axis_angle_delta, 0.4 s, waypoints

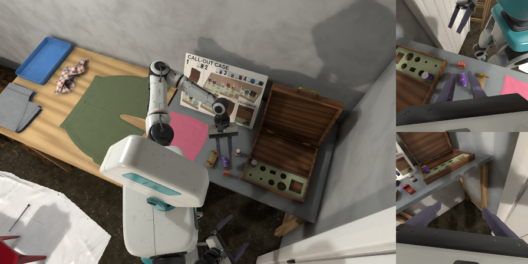R 300 -82 809, 65 51 -56, 36 -86 -37, 128. L 299 243 905, -2 -56 -83, -100 5 -1, 38. Base. Camera 208 -227 2114, -1 46 -89, 99 -13 -8

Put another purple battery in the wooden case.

right position: 0.0 0.0 0.0
left position: 0.0 0.2 -6.5; rotation: -0.19 0.20 0.96 4.1
base: 0.0 0.0 0.0
